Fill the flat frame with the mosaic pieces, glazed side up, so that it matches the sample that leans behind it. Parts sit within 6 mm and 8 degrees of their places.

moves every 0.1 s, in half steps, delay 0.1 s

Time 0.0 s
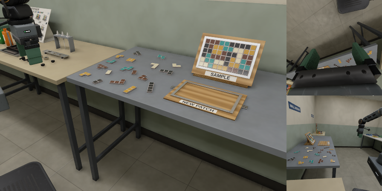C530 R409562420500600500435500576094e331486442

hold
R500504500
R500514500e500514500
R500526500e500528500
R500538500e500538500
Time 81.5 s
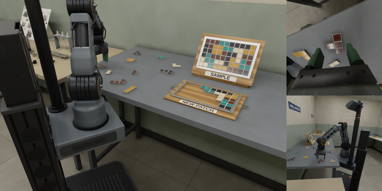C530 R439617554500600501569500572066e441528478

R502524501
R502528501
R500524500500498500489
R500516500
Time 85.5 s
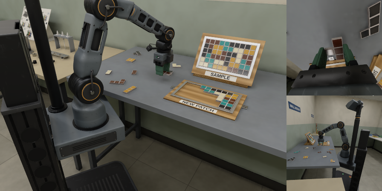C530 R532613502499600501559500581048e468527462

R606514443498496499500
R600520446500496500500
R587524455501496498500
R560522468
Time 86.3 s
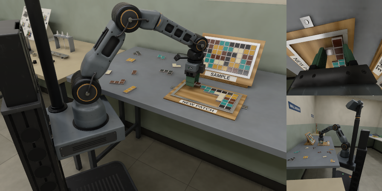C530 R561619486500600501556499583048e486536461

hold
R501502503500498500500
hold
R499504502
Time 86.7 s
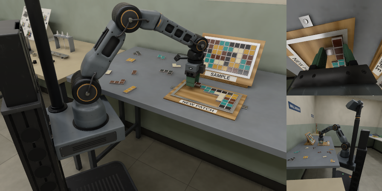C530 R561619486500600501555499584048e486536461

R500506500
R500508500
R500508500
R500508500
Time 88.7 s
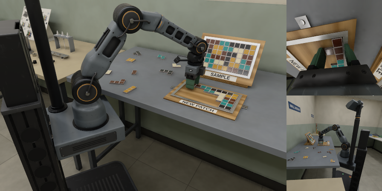C530 R561621486500600501554499584054e487537462

R489464517501504503500
R475464535502506505500
R453466566505510507500
R432474593508514511500
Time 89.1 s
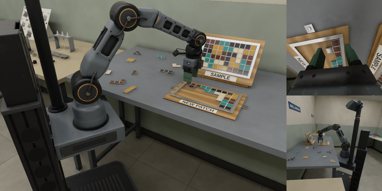C530 R556613495497600503559499581066e483534463

R424486607509516514500
R425496610511518514500
R426498613511518513500
R429498612512518511500
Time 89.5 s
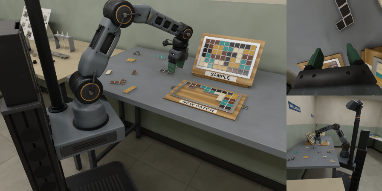C530 R540611518489599511569500573066e478533470

R429500614512518511500
R432500614512518511500
R433500616512518511500
R435500617512518511500
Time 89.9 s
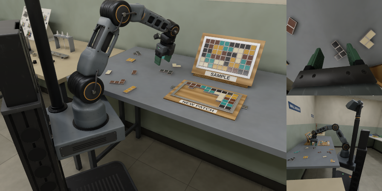C530 R525611543483596521578500563066e474535477

R437500616515518510500
R439500617515518510500
R441498618513518509500
R443498619514518507500
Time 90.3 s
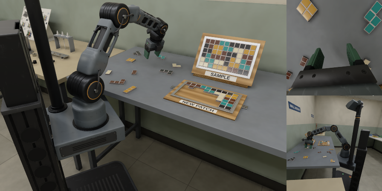C530 R513611566480593531585500553066e473538485

R443498619516520508500
R446500621516520508500
R446500625517518507500
R449500620515518506500
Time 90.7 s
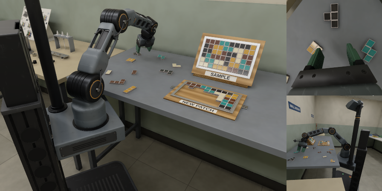C530 R499610596481587545592500539066e470549500

R455508609515518506500
R462518595513514505500
R476518569510510503500
R488514541508508502500
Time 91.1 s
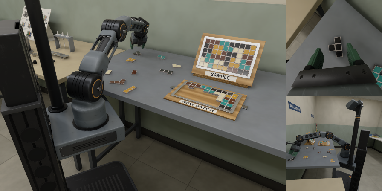C530 R491613616483583554596500529066e467562511

R495506518
hold
hold
R500500500
R500502500
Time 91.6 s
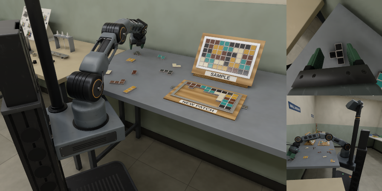C530 R490614618484581556596500527066e467563512

R501514498
R503524499
R503528499
R501526498500498500489
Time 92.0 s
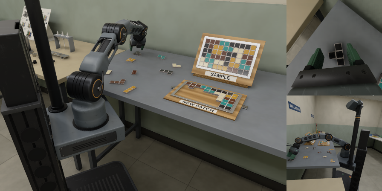C530 R490618618484581556596500527066e467564512

R501518498
R500512500
hold
hold
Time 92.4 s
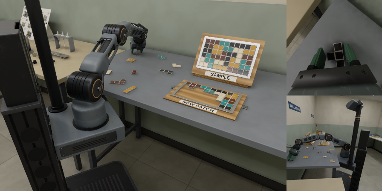C530 R490621618484581556596500528055e468565513

R500500500500500500460
R500500500500500500460
R501500498500500500460
R501500498500500500490
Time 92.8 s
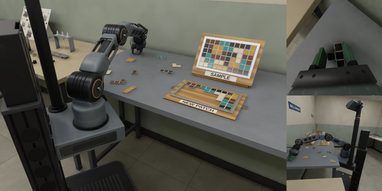C530 R490621618484581556596500528048e468565513

R500500500500500500490
R500500500500500500490
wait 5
R500486500
R499472497
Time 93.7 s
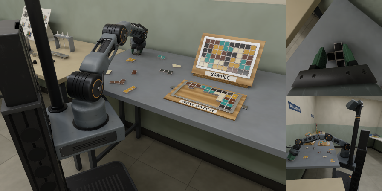C530 R490620618484581556596500528048e468565512

R500462482500490500500
R504462462500478500500
R509466426500458500500
R511470393500442500500
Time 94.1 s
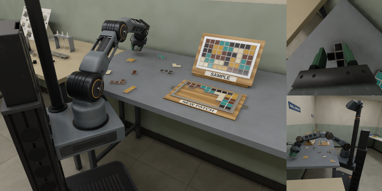C530 R491613609474581552590500544048e469557507

R514482377500436500500
R519494372498436499500
R522500374498440499500
R527500374498442499500
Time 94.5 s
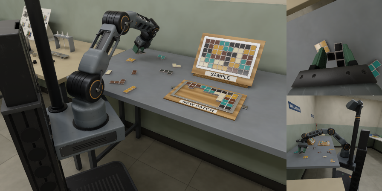C530 R494610586456582538565499576048e472548498

R533502375497442501500
R536502379497446501500
R540500379498446499500
R543500378498446499500
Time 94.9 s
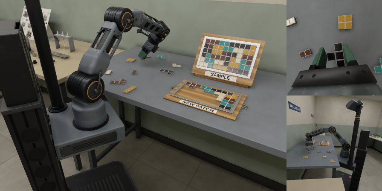C530 R502610555444582514523499597048e477542487

R548502381498448499500
R553502381498450499500
R558500384498450499500
R561500387498450499500
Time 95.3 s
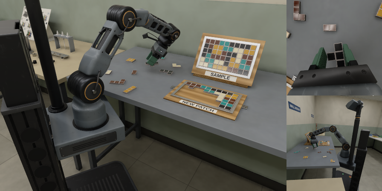C530 R513610530443582493486499599048e481540481

R565500387498450499500
R566500390498452499500
R571500393498452499500
R575502395498452499500
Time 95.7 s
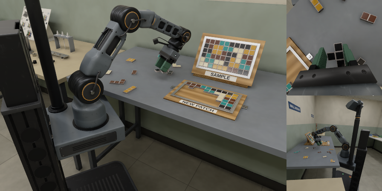C530 R528610505449582473451499587048e485541475

R578510398496452498500
R580518402496452498500
R575522413498458499500
R565522426499464497500
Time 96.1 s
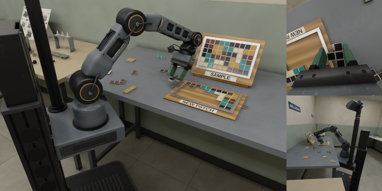C530 R544613484461582457425499566048e491543471

R549520449499472497500
R531516471498482499500
R516508486
hold
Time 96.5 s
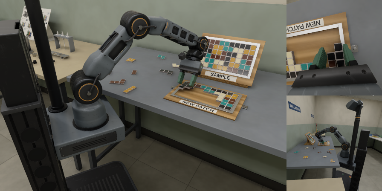C530 R551616477468582452417500555048e494545470

hold
hold
R500502500
R499502502
R501502503
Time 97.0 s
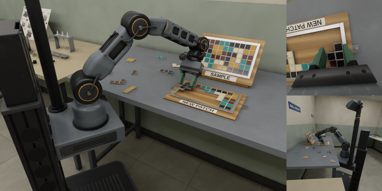C530 R551617477468582452417500555048e494545470

R501502503500498500500
R499504502
R500506500
R500508500
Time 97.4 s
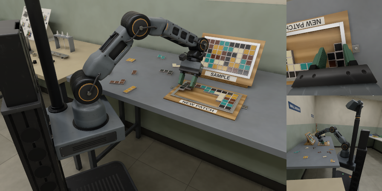C530 R551618477469582451416500554048e494545470

R500508500
R500506500
R502506501
hold
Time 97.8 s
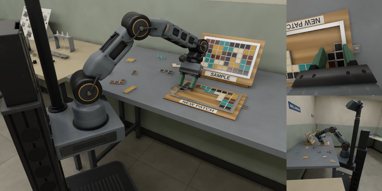C530 R551619477468581451416500554048e495546470

R500500500
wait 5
R502500501
R502500501500502500514
R502500501500502500506
hold
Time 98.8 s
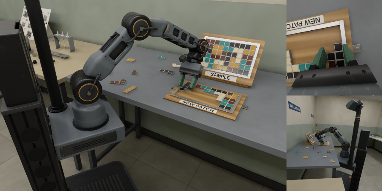C530 R551619477468582452416500555048e495546470

hold
hold
hold
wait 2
R500486500
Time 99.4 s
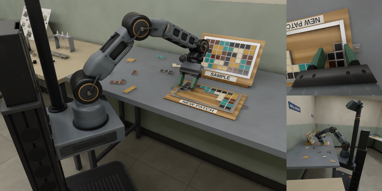C530 R552619477468582452417500555054e495546470

R497472501503498499512
R489464508504496497500
R476466521506494497500
R458476550514488491500
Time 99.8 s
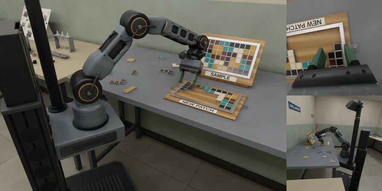C530 R550613479470583453416500553057e490542469

R445488575522480489500
R449496598524476488500
R464500609526476489500
R481502619528476490500
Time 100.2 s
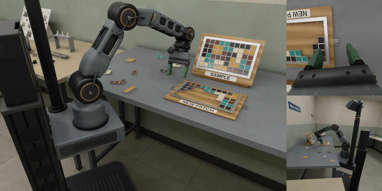C530 R540611497484592463408500540066e479535472

R497502623528476490500
R513502622526478493500
R525502621525480495500
R533506619525482495500
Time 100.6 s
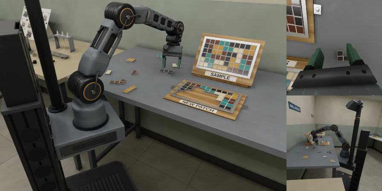C530 R540611523495598480403500523066e481540481

R539512617522482496500
R543520604520484497500
R541524586517488498500
R530520559513492497500
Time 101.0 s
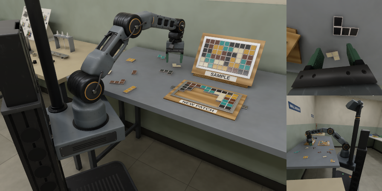C530 R547613545499600493401500512066e486551490

R520516535507494499500
R510510516
R504504505503500499500
hold
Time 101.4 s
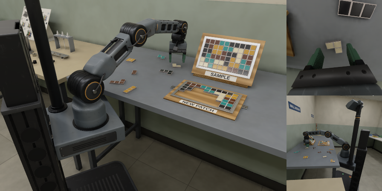C530 R552617554500600499400500508066e491560495

hold
hold
hold
R502514501
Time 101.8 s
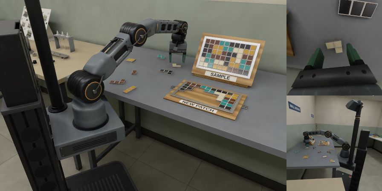C530 R552617554500600500400500508066e491560495

R501526503500498500500
R502528501
R502524501500500500489
R502518501500500500500
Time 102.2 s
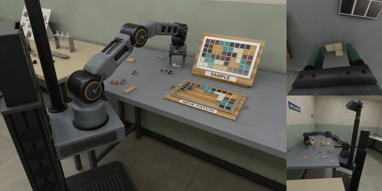C530 R552622554500600500400500507066e491562495

R500510500
R498504499
hold
hold
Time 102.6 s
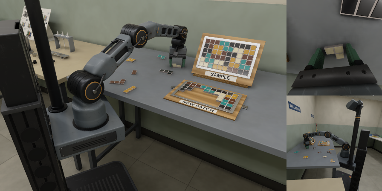C530 R552624554500600500400500507059e491562495

R500498500500500500460
R500498500500500500460
R500500500500500500460
R500500500500500500490
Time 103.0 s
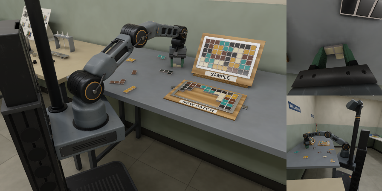C530 R552624554500600500400500507048e491562495

R500500500500500500490
R500500500500500500490
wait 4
R500486500
R499472497
R492464485500502500500
